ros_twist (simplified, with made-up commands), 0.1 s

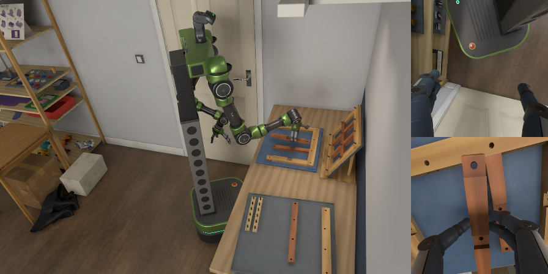R 560 -134 864, -1 0 -100, -62 -79 1, 25, tips 0 -21 144, 12 21 146, -12 20 146. L 90 216 684, 7 -3 -100, -92 39 -7, 126, tips 0 75 145, 12 -74 147, -12 -74 147. Base. Camera -122 -1704 2205, 4 80 -60, 98 -15 -13

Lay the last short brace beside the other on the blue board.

right_twist: {linear: {x: 0.075, y: 0.133, z: 0.002}, angular: {x: -0.03, y: -0.01, z: 0.27}}
right_gripper: {position: 0.010}
right_thumb: {thumb_x: 0.000, thumb_y: 0.000, thumb_z: 0.000}
right_index: {index_x: 0.000, index_y: 0.000, index_z: 0.000}
right_middle: {middle_x: 0.000, middle_y: 0.000, middle_z: 0.000}
left_twist: {linear: {x: 0.004, y: 0.003, z: -0.001}, angular: {x: 0.00, y: 0.00, z: 0.00}}
left_gripper: {position: 0.126}
left_thumb: {thumb_x: 0.000, thumb_y: 0.000, thumb_z: 0.000}
left_index: {index_x: 0.000, index_y: 0.000, index_z: 0.000}
left_middle: {middle_x: 0.000, middle_y: 0.000, middle_z: 0.000}
cmd_vel: {linear: {x: 0.000, y: 0.000}, angular: {z: 0.00}}
